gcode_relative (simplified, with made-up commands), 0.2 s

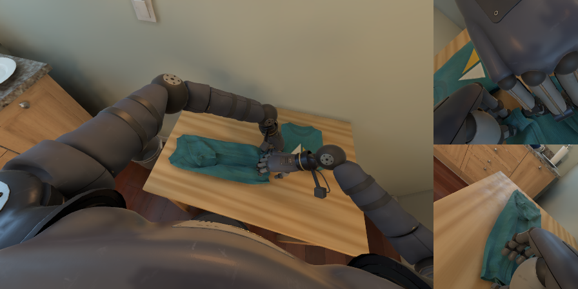R 361 -138 827, 0 8 -100, 0 100 8, 46, tips 15 16 124, 21 78 126, 4 78 126, -13 78 122, -28 80 109. L 472 -122 801, 0 24 -97, 0 97 24, 0, tips 16 -37 125, 22 -52 126, 4 -52 127, -12 -47 122, -28 -49 110. Camera 114 14 1432, 48 11 -87, 22 -98 0

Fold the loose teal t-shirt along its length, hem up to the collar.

T1 G91 G1 X2.5 Y0.6 Z-8.0 A0.0 B0.0 C0.0 S46.5
